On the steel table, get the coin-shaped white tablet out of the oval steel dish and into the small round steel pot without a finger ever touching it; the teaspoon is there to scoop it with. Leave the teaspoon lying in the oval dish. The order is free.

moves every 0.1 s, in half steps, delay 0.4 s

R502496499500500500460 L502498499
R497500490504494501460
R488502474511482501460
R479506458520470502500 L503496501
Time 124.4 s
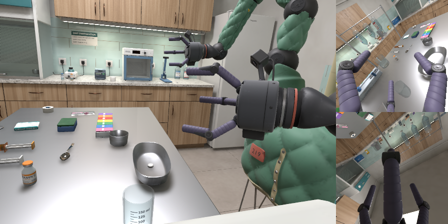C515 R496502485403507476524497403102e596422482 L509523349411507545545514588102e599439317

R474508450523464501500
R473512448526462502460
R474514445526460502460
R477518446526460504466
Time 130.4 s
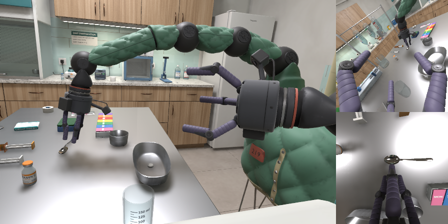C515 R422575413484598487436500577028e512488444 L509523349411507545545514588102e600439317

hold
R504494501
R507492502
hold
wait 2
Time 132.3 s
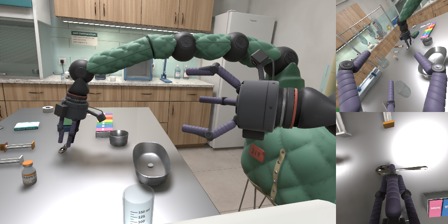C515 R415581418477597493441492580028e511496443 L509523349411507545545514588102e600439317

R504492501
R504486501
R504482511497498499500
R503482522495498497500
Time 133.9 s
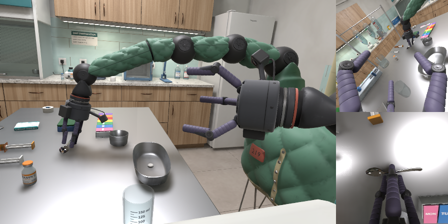C515 R415584424479597488440497580028e510498447 L509523349411507545545514588102e600439317

hold
hold
hold
hold
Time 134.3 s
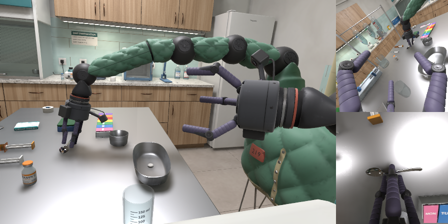C515 R415584424479597488440497580028e510499447 L509523349411507545545514588102e600439317

hold
R503496501500500500495
hold
hold
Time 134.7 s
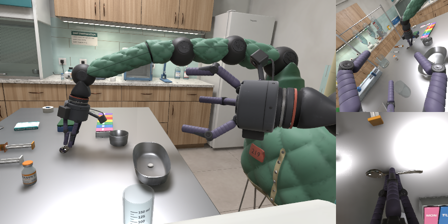C515 R415584423479597488440497580011e510500447 L509523349411507545545514588102e600439317

R504496501
hold
hold
hold
R504460501503488503500
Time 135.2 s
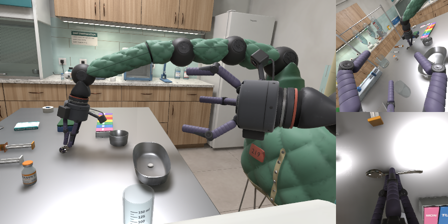C515 R414584423479597488440497580011e510501447 L509523349411507545545514588102e600439317

R506426500509478508500
R513404496512468511500
R528414489516464510500
R545444482516460510500
R555466474516458512500
R562482470516458512500
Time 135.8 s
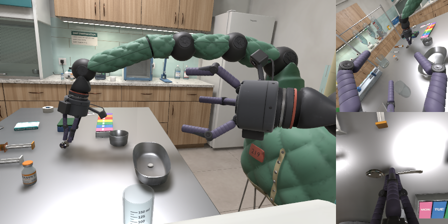C515 R414577423477597489434493575011e511495447 L509523349411507545545514588102e600439317

R563488468516458512500
R563488468516460510500
R566490469516460510500
R566490469516460510500
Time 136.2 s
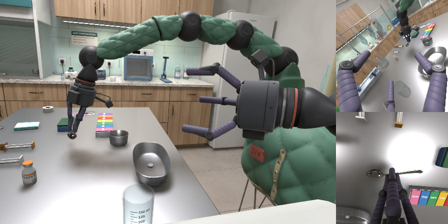C515 R423568419472596493418480554011e517475449 L509523349411507545545514588102e600439317

R566490469516458512500
R565490467516458512500
R563490468516458512500
R563490468516460512500
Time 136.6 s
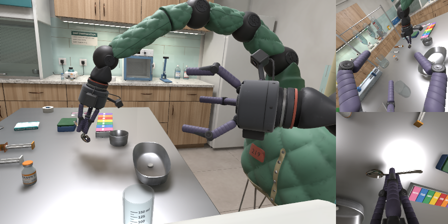C515 R433567414468594495410471531011e522465449 L509523349411507545545514588102e600439317

R563490468516460512500
R563490468516460510500
R563490468516458510500
R564490470516458510500
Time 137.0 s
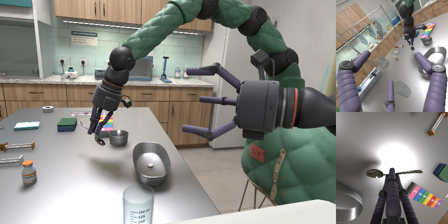C515 R443566409463593495407463508011e527460449 L509523349411507545545514588102e600439317

R563490468516458512500
R563490468516460512500
R563490468516460512500
R565490467516460512500
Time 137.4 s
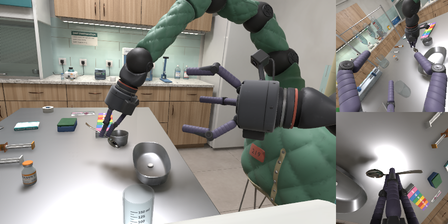C515 R454565402457590494412457479011e534453447 L509523349411507545545514588102e600439317

R564492470517460514500
R557496476512466519500
R550502485508474527500
R540510494501484535500
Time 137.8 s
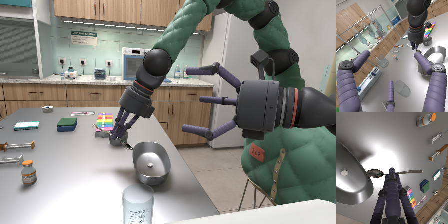C515 R463564397453588492422455457011e539451446 L509523349411507545545514588102e600439317

R532514501496492541500
R526514502492498540500
R521512502491500538500e543552503
R518510503492500530500e523540499
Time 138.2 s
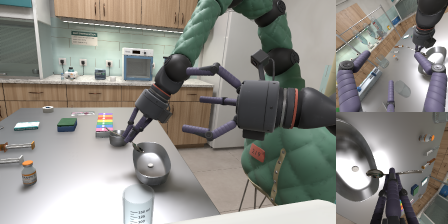C515 R473564393445583489437450440011e546450446 L509523349411507545545514588102e600439317

R513506502495500523500e508524498
R507502502496500514500e499512498
R505500503499500509500
hold
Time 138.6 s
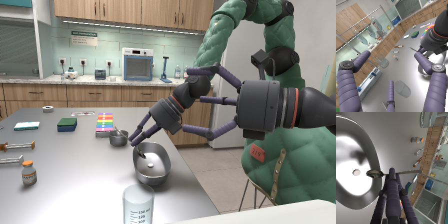C515 R477566394428567486451435441011e557459447 L509523349411507545545514588102e600439317

hold
hold
hold
hold
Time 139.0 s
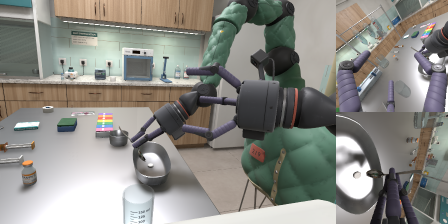C515 R478567394422561484457430443011e558462447 L509523349411507545545514588102e600439317

hold
R501496502
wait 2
R501506502
R501514504498500501500
R504518505
R506514505499500498500
R514510504501500491500
R523508505503500484500
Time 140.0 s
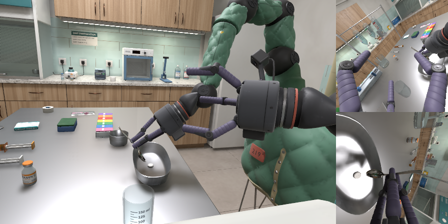C515 R478568394422561484457430443011e558462447 L509523349411507545545514588102e600439317

R531504507
R536500508501500491500
R540498508
R538496509
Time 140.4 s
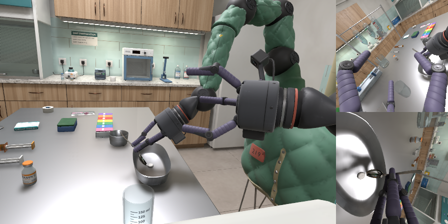C515 R479571394424564485454432442011e557463447 L509523349411507545545514588102e600439317

R528498508
R514498504
R501500502493500498500e493500504
R494500502487500498500e492504509
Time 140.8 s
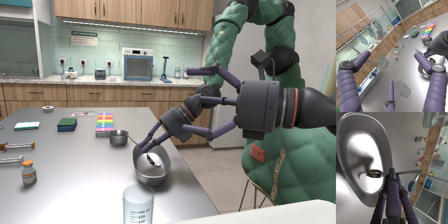C515 R486572395427567485452434442011e559460448 L509523349411507545545514588102e600439317

R494502502487500498500
R497502503e487500504
hold
hold
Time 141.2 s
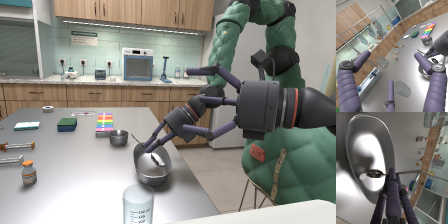C515 R487572396427567484452433443011e560460448 L509523349411507545545514588102e600439317

hold
hold
R503500501
hold
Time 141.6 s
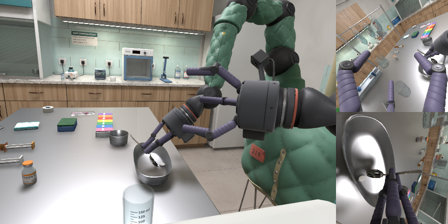C515 R486573396428566481451431446011e558460449 L509523349411507545545514588102e600439317

hold
R501498502
R500496500
R503498501
R505498503
R508498504498504501500
R510498505502508499500
R512498498515510502500
R512496490531512505500
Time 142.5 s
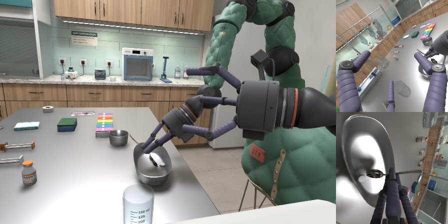C515 R486573396428567481451431446011e558460449 L509523349411507545545514588102e600439317

R512496484542512506500
R512498484546512507500
R514498483548510506500
R514500483547508504500
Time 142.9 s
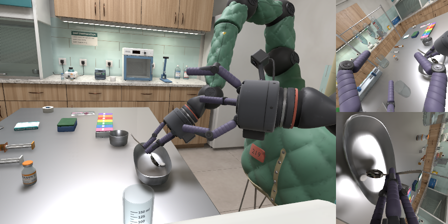C515 R487573396427567484449432447011e558460448 L509523349411507545545514588102e600439317

R511502482547504504500
R511502482545500505500
R514504483541490504500
R519502486533478504500
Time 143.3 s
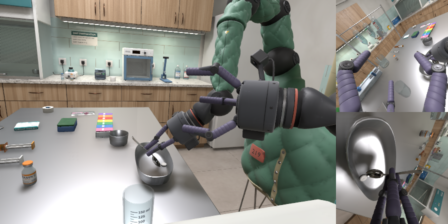C515 R489573393424565506448446434011e555461435 L509523349411507545545514588102e600439317

R518500492520466504500
R520498498509458503500
R520496502497456499500
R521496506488458495500
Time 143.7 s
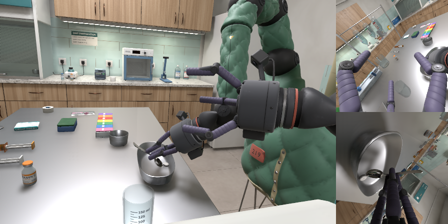C515 R490574390423559523449464422011e553465423 L509523349411507545545514588102e600439317

R516494510481468493500
R510494513478482490500
R505494511483492493500
hold
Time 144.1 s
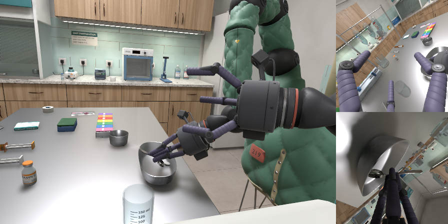C515 R493574388418556511468470410010e555464425 L509523349411507545545514588102e600439317

hold
hold
hold
R499496509487502492500
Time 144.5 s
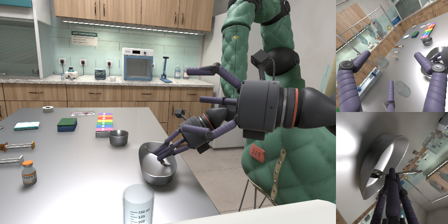C515 R495573390420560493479462410010e556460435 L509523349411507545545514588102e600439317

R497494516474506483500
R495494523463508476500
R495494525459512475500
R495496525463516476500
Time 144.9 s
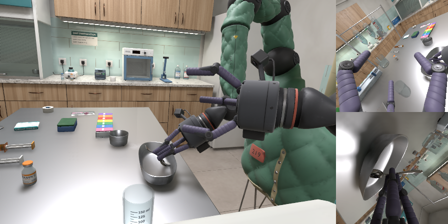C515 R495573390421560492479461411011e556460437 L509523349411507545545514588102e600439317

R495498523468520477500
R493502519475524474500
R493504517481524472500
R494506514489524470500
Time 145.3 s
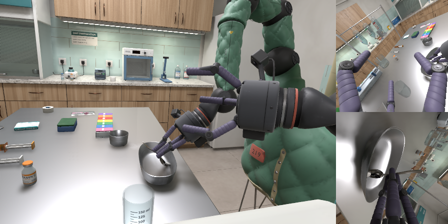C515 R494573393428568483468446422010e557456446 L509523349411507545545514588102e600439317

R495508512495524470500
R496510508501520468500
R495510504504514467500
R493506498510504465500
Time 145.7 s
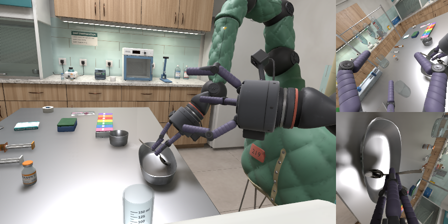C515 R493573396436574481453442434011e556455449 L509523349411507545545514588102e600439317

R494498494514496464500
R496486493514494464500
R499474496510496465500
R503454501506500473500
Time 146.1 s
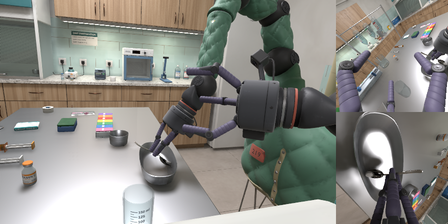C515 R492575398448585487435452441011e550451447 L509523349411507545545514588102e600439317

R499436509502504480500
R477442532501512489500
R450462555500524494500
R427484575501532497500
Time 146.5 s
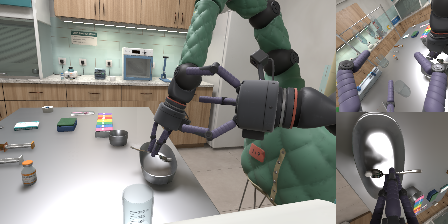C515 R491574397469595494427472437011e539444444 L509523349411507545545514588102e600439317

R417494583500536500500
R417498584501536502500
R417496584501536502500
R419496584501536502500
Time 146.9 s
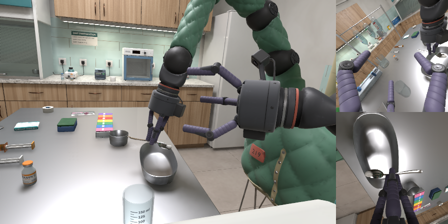C515 R487566400475597496422478441011e539441447 L509523349411507545545514588102e600439317

R417498584501536502500
R417498584501536502500
R419498584503536501500
R424496578503534503500
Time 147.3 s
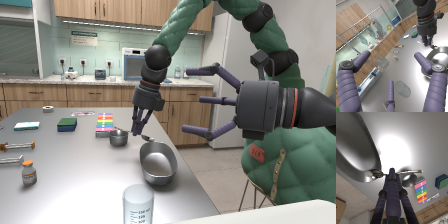C515 R471566416475597502410478461011e534445455 L509523349411507545545514588102e600439317

R430498572501532502500
R443498558501526502500
R455496545501520502500
R473496527501512502500
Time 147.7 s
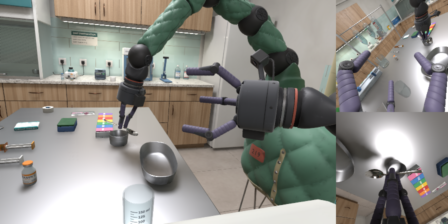C515 R459566428476597507405478479011e530449458 L509523349411507545545514588102e600439317

R486496517501508502500
hold
hold
hold
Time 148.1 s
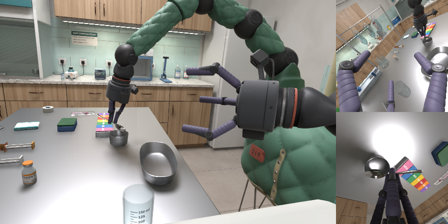C515 R448566439477597511403477494011e526454461 L509523349411507545545514588102e600439317

hold
hold
hold
R504496499
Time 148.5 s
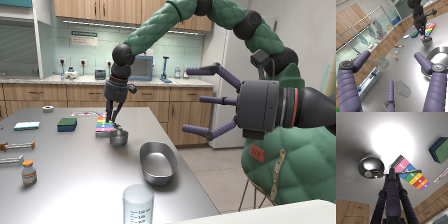C515 R446566441477596512403477498011e526455461 L509523349411507545545514588102e600439317

hold
hold
R502496499
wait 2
R510506497502500506500
R517514493505500511500
R522522491510500518500
R520522492514500525500
R519520494518500530500
